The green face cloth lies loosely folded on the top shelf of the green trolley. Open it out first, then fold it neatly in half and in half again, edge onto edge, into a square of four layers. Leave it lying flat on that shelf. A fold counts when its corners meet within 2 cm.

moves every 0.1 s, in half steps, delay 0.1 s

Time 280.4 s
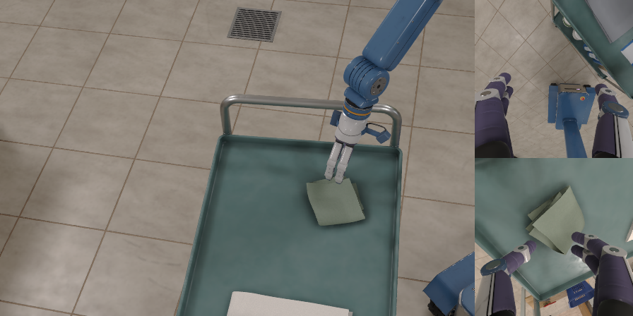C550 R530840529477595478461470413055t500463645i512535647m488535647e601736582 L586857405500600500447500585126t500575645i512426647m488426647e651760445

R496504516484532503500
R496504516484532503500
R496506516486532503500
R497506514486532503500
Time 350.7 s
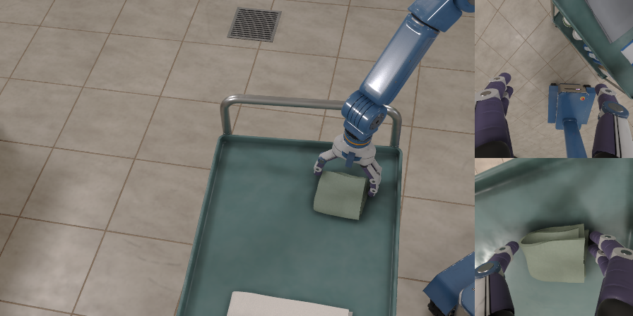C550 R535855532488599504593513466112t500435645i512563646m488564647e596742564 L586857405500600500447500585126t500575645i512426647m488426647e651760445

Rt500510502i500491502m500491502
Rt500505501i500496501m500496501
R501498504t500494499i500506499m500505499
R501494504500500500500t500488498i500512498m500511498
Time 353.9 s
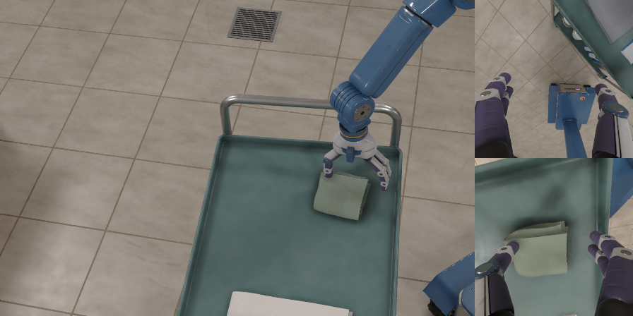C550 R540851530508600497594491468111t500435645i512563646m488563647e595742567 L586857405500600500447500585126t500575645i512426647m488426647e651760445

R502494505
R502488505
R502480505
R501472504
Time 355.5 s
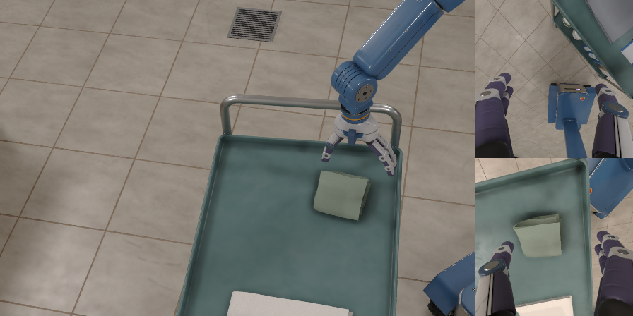C550 R541834528508600497594492468126t500426646i512574646m488574646e601737569 L586857405500600500447500585126t500575645i512426647m488426647e651760445

R550438463
R559442455
R564448451
R566452452
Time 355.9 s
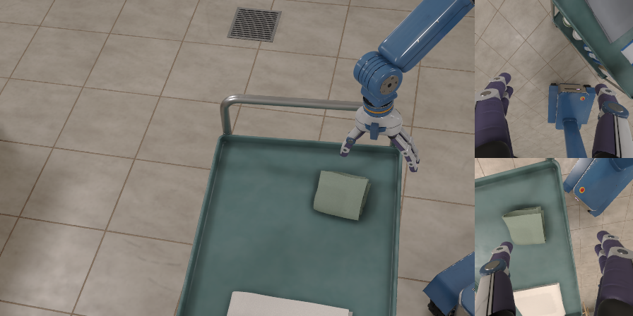C550 R552822519507600497594492467126t500425646i512574646m488574647e613729563 L586857405500600500447500585126t500575645i512426647m488426647e651760445

R566452452
R561456454
R553462460
R543470469
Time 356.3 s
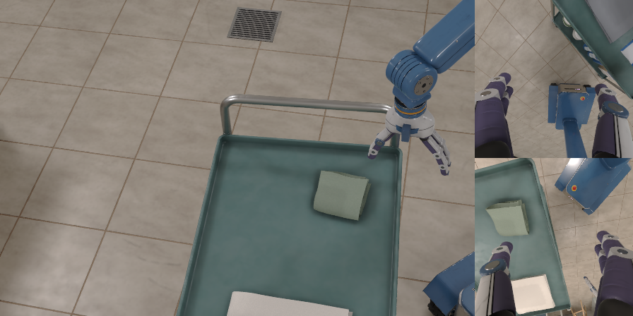C550 R565812509507600497594492467126t500425646i512574646m488574647e628725554 L586857405500600500447500585126t500575645i512426647m488426647e651760445

R531480479
R516488491
hold
hold
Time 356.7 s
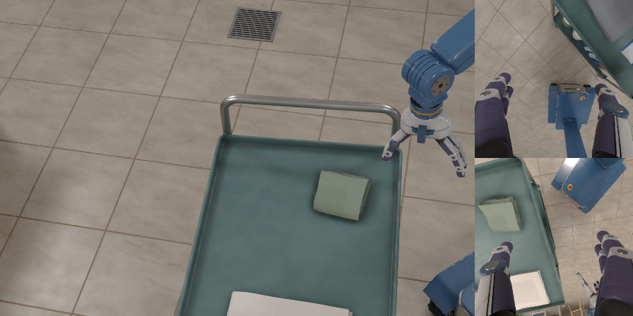C550 R569809505507600497594492467126t500425646i512574646m488574647e635725550 L586857405500600500447500585126t500575645i512426647m488426647e651760445

hold
hold
hold
hold
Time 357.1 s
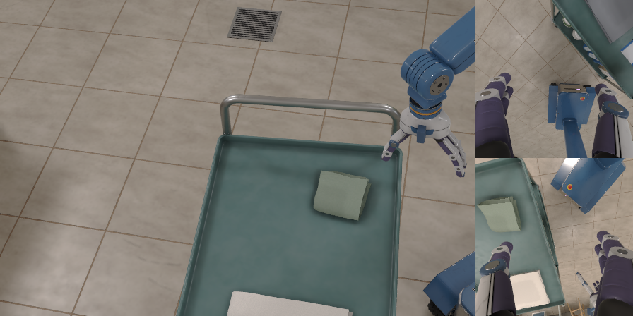C550 R569809505508600497594492467126t500425646i512574646m488574647e635725550 L586857405500600500447500585126t500575645i512426647m488426647e651760445

hold
hold
hold
hold
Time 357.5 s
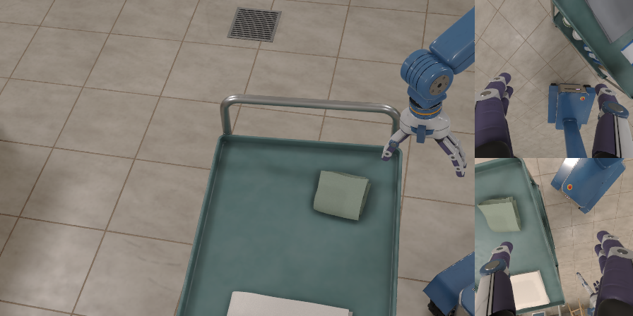C550 R569809505508600497594492467126t500425646i512574646m488574647e635725550 L586857405500600500447500585126t500575645i512426647m488426647e651760445

done
